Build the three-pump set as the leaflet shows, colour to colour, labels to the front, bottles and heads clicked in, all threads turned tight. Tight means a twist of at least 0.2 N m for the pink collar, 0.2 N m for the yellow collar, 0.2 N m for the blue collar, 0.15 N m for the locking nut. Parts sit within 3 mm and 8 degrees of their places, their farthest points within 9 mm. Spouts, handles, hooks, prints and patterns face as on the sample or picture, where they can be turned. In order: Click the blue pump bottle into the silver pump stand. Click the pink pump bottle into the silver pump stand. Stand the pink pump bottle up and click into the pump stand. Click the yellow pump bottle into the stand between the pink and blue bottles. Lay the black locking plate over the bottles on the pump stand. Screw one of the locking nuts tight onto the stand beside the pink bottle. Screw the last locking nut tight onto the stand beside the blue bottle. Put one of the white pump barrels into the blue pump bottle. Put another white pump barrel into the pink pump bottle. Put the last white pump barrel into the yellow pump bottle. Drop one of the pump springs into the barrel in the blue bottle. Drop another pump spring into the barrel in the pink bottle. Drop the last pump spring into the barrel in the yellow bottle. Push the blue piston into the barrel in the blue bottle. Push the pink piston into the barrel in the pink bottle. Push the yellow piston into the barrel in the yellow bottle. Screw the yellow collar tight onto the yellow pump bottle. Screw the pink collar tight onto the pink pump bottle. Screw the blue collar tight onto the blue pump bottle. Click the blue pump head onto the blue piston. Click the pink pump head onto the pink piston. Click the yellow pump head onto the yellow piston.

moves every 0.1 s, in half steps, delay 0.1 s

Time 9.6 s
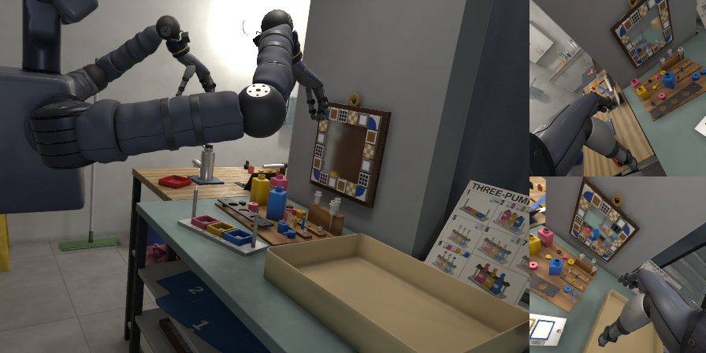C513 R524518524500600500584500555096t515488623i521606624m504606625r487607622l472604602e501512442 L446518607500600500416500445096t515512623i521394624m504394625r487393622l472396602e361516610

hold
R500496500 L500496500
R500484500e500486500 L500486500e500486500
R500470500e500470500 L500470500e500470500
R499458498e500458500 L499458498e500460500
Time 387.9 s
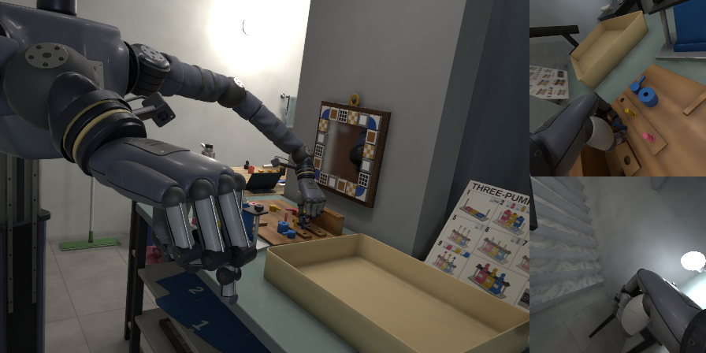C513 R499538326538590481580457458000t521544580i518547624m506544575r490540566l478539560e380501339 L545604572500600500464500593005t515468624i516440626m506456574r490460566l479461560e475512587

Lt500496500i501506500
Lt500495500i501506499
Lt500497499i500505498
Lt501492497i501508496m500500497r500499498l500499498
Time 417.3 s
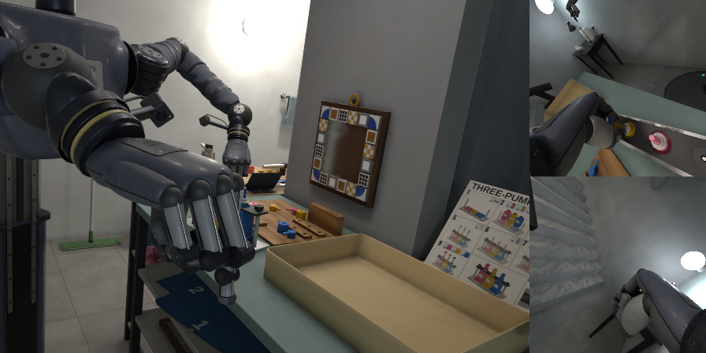C513 R498538326538590481580457458000t521544580i518547624m506544575r490540566l478539560e380501339 L484575543500600499493501600000t515463624i516445625m507455563r490457556l478458551e428488602

Lt500502500i500499500
Lt500503500i500497500
Lt500503500i499495500
Lt500505500i499492501m500500502r500501502l501500501
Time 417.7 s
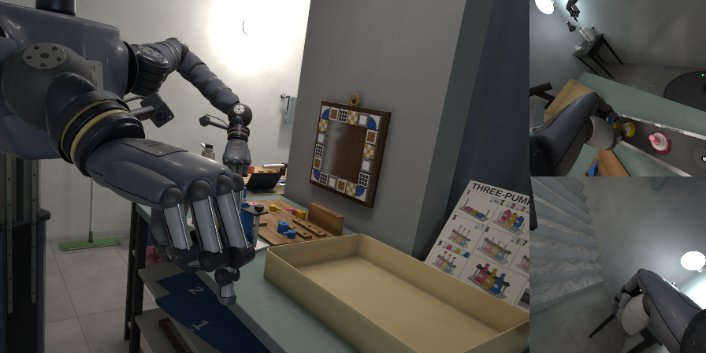C513 R499539326538590481580457458000t521544580i518547624m506544575r490540566l478539560e380501339 L484575543500600499493501600001t515466624i516445624m507455563r490457556l477459551e428488602

Lt500505500i498490501m500500504r500504504l502502503
Lt500503500i498489502m500501504r500501504l501502505
L500496500i499491501m500501507r500502504l500501503
L500474500t500499500i499496501m500500504r500500506l500500502
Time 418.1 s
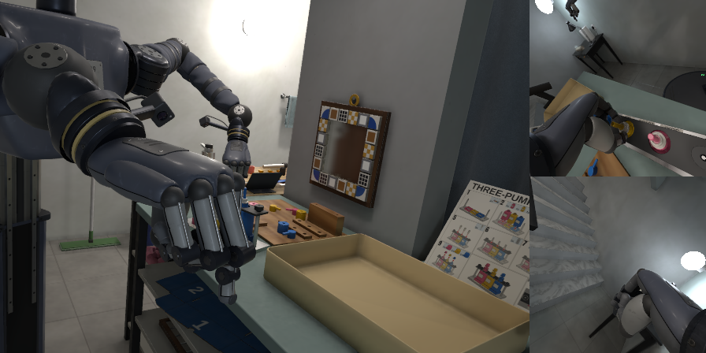C513 R499538326538590481580457458000t521544580i518547624m506544575r490540566l478539560e380501339 L484576543500600499493501600010t515471624i515436625m507455567r490459559l479461554e428488602

L498454501i500502500m500499504l500500502
L499440503502500499500m500500502
L498448510r500500502l501500502
L498472522i500502500m499500502
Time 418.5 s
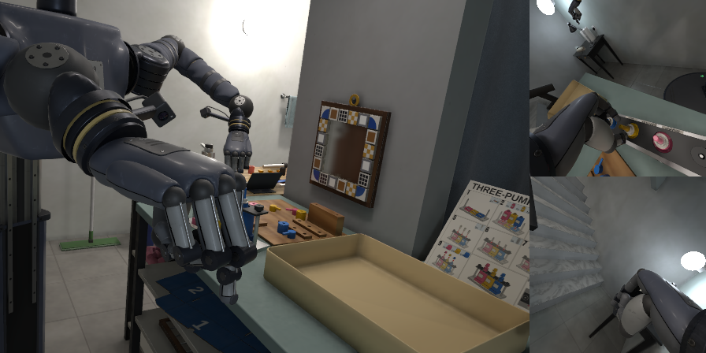C513 R499538326538590481580457458000t521544580i518547624m506544575r490540566l478539560e380501339 L484568543500600500493500600010t515470624i515434626m507456572r490459565l478461557e423486602

L499494523l501500502
Lm500500502
hold
hold
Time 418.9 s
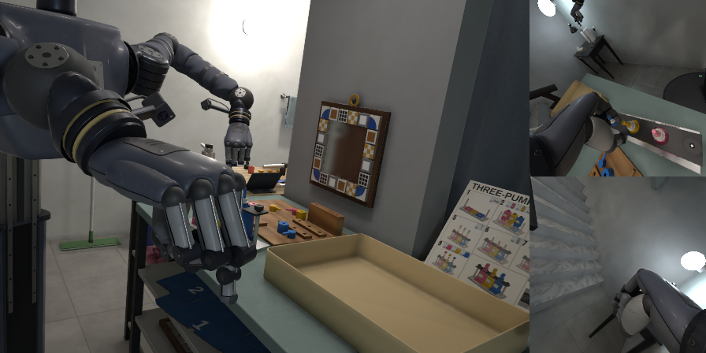C513 R499538326538590481580457458000t521544580i518547624m506544575r490540566l478539560e380501339 L484564547500600500493500600009t515470624i515436626m506456574r490460566l479461559e420485601

L501506502
L502514504
L502518504
L502516504
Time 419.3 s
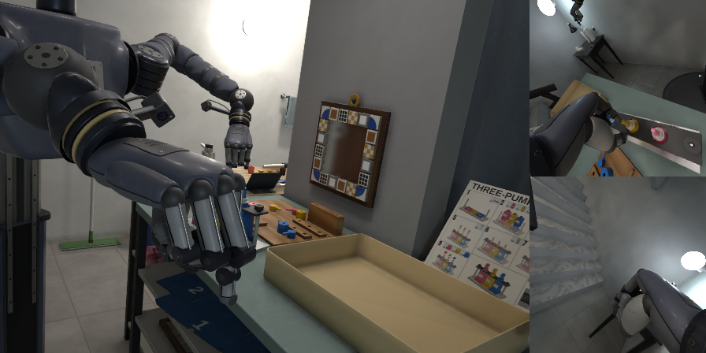C513 R499538326538590481580457458000t521544580i518547624m506544575r490540566l478539560e380501339 L484566547500600500493500600009t515470624i515436626m507456574r490460566l479461559e420485602

L499516498
L495516496
L496514497
Li499495501
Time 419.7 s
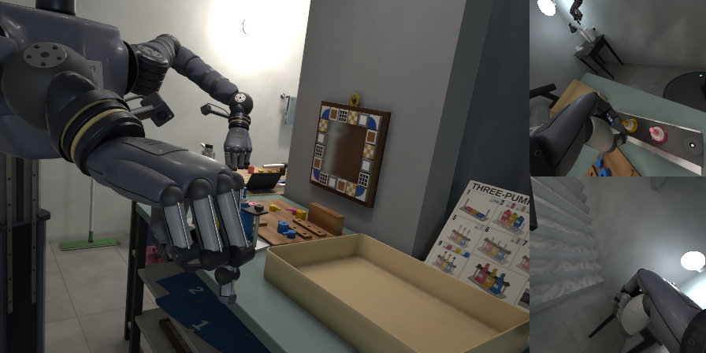C513 R498538326538590481580457458000t521544580i518547624m506544575r490540566l478539560e380500339 L484568547500600499493501600007t515470624i516440624m507456574r490460566l479461559e421486602

Li499494501
Li499493502
Li499494502
L501512502t500495499i500500501m500500499r500500499
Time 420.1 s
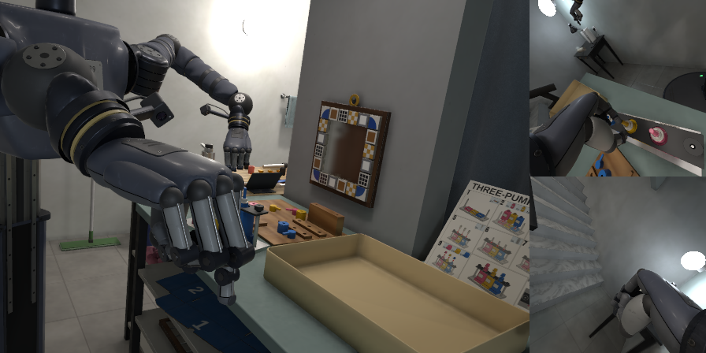C513 R498538326538590481580457458000t521544580i518547624m506544575r490540566l478539560e380501339 L483568547500600499493501600007t515470624i516440624m507456575r490460566l479461559e421486602

L501510502t501491498i501505499m500500497r500500497l500500498
L501498502t500501500i499496501m500501500r500501500l500500501
L500482504i499493502r500500501l500500501
L499464503
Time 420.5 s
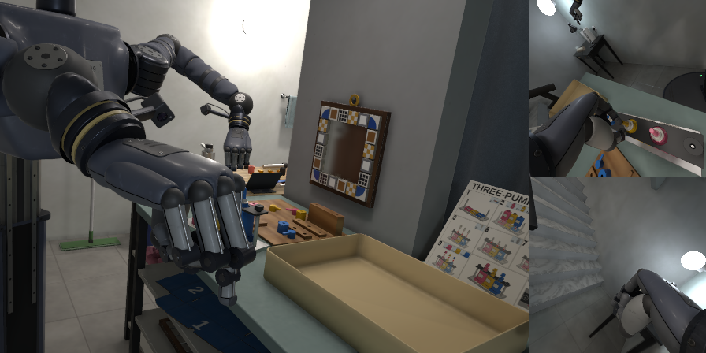C513 R499539326538590481580457458000t521544580i518547624m506544575r490540566l478539560e380501339 L484567547500600500493500600003t515466623i516440624m507457574r490460565l479461559e421486602

L497458499t500502501i500498501
L498472496
Li500501500
L501500502
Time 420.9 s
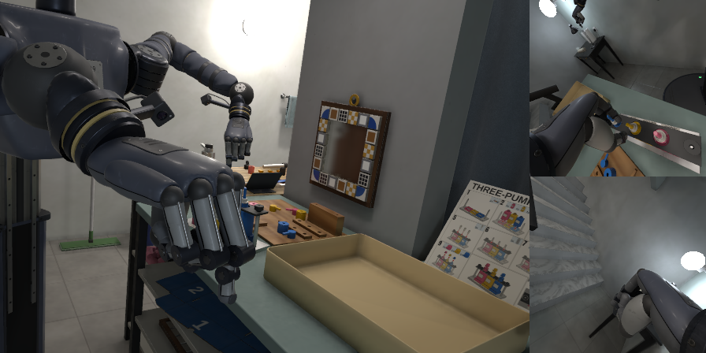C513 R498538326538590481580457458000t521544580i518547624m506544575r490540566l478539560e380501339 L483560547500600500493500600008t515470624i515436626m507457574r490460566l479461560e418484601

hold
hold
hold
Lt500501500i500498500
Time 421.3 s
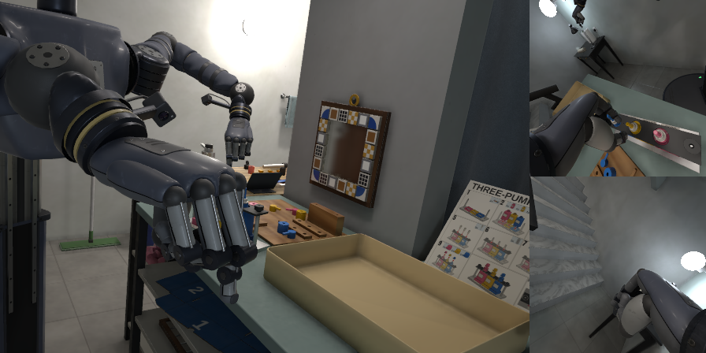C513 R499538326538590481580457458000t521544580i518547624m506544575r490540566l478539560e380501339 L484561547500600500493500600008t515470625i515437626m507457574r490460566l479461560e418484601

Lt500510502i500488502m499500510
Lt500523502i502476502m498485534
Lt500535499i503470500m497456547
L500500500t500529497i505477498m499443536
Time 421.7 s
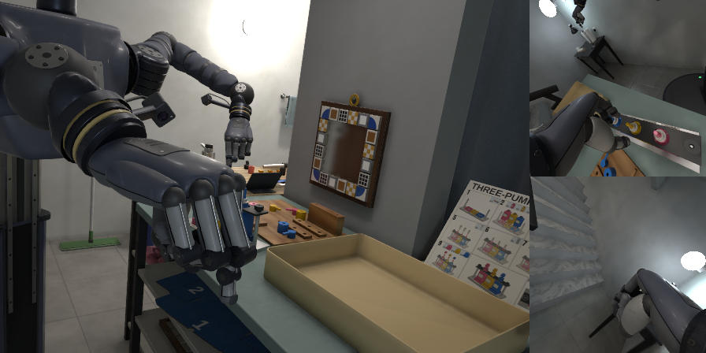C513 R499538326538590481580457458000t521544580i518547624m506544575r490540566l478539560e380501339 L484561547500600500493500600036t515486627i516418628m505451600r490460566l479461560e418484601

Li506482497m502453515
Lt500510498i505489498m502481502
Lm502491499
hold
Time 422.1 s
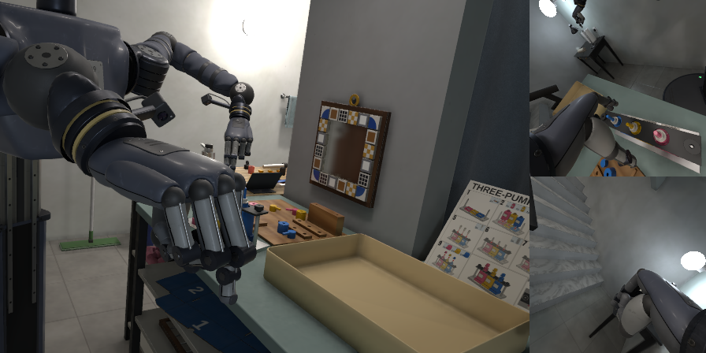C513 R499538326538590481580457458000t521544580i518547624m506544575r490540566l478539560e380501339 L484560547500600500493500600096t515511623i523395625m506398626r490460566l479461560e418484601

hold
L505488497500496500500t500492501i500508500m500510500
L515478494500492500500t500484501i500512500m500513500
L531482490500482500500t500485501i500511500m500512500
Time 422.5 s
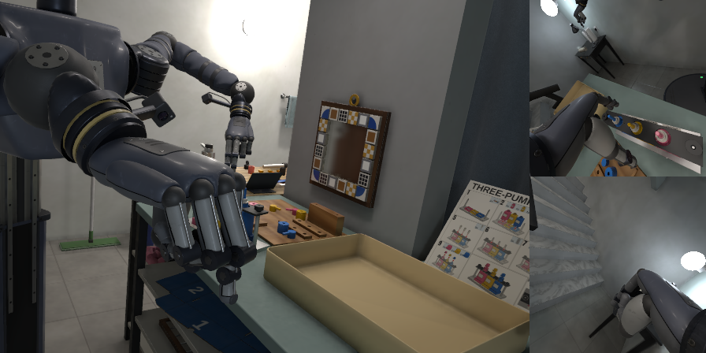C513 R499538326538590481580457458000t521544580i518547624m506544575r490540566l478539560e380501339 L484560547500600500492500600096t515510623i523398626m506396625r490460566l479461560e418484601

L546490485500470500500t500488500i500511500m500512500
L554494483500466500500t500487500i500512500m500512500
L556498482500464500500t500487500i500511500m500512500
L556498482500464500500t500498500i500499500m500501500
